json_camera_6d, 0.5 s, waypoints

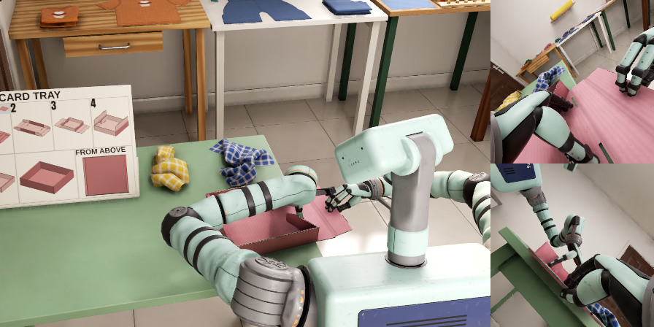R 232 122 1527, -76 64 12, -55 -54 -64, 3, tips 13 31 104, 18 46 105, 4 47 106. L 125 129 1495, 13 77 62, 36 55 -76, 81, tips 13 10 103, 17 -86 105, 3 -89 105. Base. Camera 972, 3 -82 -57
{"right": {"position": [0.232, 0.122, 1.527], "rotation": [0.346, 0.547, -0.762, -0.554, -0.536, -0.637], "gripper": 0.003, "thumb": [0.013, 0.031, 0.104], "index": [0.018, 0.046, 0.105], "middle": [0.004, 0.047, 0.106]}, "left": {"position": [0.125, 0.129, 1.495], "rotation": [0.925, -0.321, 0.203, 0.356, 0.546, -0.759], "gripper": 0.081, "thumb": [0.013, 0.010, 0.103], "index": [0.017, -0.086, 0.105], "middle": [0.003, -0.089, 0.105]}, "base": [0.000, 0.000, 0.000]}

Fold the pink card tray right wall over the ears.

{"right": {"position": [0.232, 0.123, 1.527], "rotation": [0.348, 0.545, -0.763, -0.558, -0.533, -0.636], "gripper": 0.000, "thumb": [0.014, 0.039, 0.102], "index": [0.017, 0.040, 0.102], "middle": [0.004, 0.042, 0.104]}, "left": {"position": [0.126, 0.134, 1.498], "rotation": [0.925, -0.321, 0.204, 0.355, 0.540, -0.763], "gripper": 0.081, "thumb": [0.013, 0.010, 0.104], "index": [0.018, -0.089, 0.104], "middle": [0.003, -0.090, 0.106]}, "base": [0.000, 0.000, 0.000]}
